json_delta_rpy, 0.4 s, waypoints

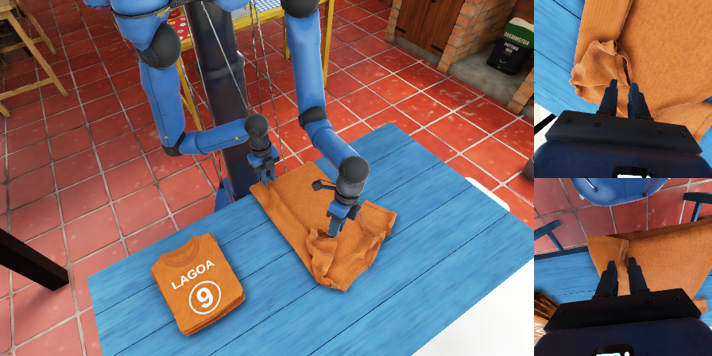R 272 -45 833, 17 0 -98, 0 100 0, 22. L 559 24 842, 14 -25 -96, -31 91 -29, 22. Base. Camera 863 -331 1676, -56 27 -79, 51 86 -7

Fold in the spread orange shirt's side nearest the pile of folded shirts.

{"right": {"position": {"x": 7.7, "y": 0.4, "z": 15.8}, "rotation": {"roll": -0.4, "pitch": -2.7, "yaw": 1.4}, "grip": 0.28}, "left": {"position": {"x": -8.4, "y": 17.9, "z": 7.8}, "rotation": {"roll": 4.5, "pitch": -2.2, "yaw": -1.5}, "grip": 0.27}, "base": {"forward": -0.1, "left": 0.1, "turn_left": 0.0}}
